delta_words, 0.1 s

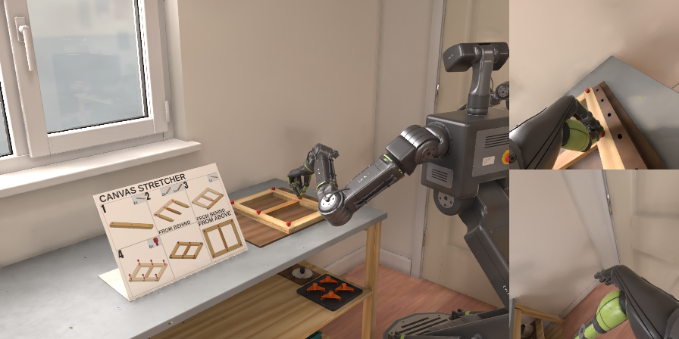R 841 424 2022, -79 61 1, 17 21 96, 96, tips 15 -12 123, 21 106 124, 4 106 125, -13 107 122, -28 104 102. L 164 662 1793, -6 100 6, 67 8 -74, 0, tips 13 -41 124, 23 -45 124, 5 -48 124, -10 -43 57, -22 -42 52. Base. Camera 712, -1 30 95, 100 2 0

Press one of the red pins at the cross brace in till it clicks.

R right 0 tipaway 0 L right 1 down 2 near 1 tipaway 0 open 1t503486495i499504499m500506498r500499499l501500500 B500500500
